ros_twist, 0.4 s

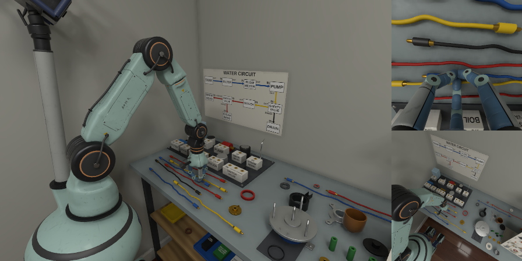R 384 -24 16, 0 0 -100, 47 88 0, 1, tips 0 -4 147, 5 5 147, -12 7 145. Base. Camera -147 -632 590, 61 70 -38, 74 -67 -5

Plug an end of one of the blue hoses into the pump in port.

twist: {linear: {x: 0.000, y: -0.001, z: 0.100}, angular: {x: 0.00, y: 0.00, z: 0.00}}
gripper: {position: 0.024}
thumb: {thumb_x: 0.000, thumb_y: 0.008, thumb_z: -0.006}
index: {index_x: -0.009, index_y: -0.005, index_z: -0.010}
middle: {middle_x: 0.009, middle_y: -0.005, middle_z: -0.007}
cmd_vel: {linear: {x: 0.000, y: 0.000}, angular: {z: 0.000}}
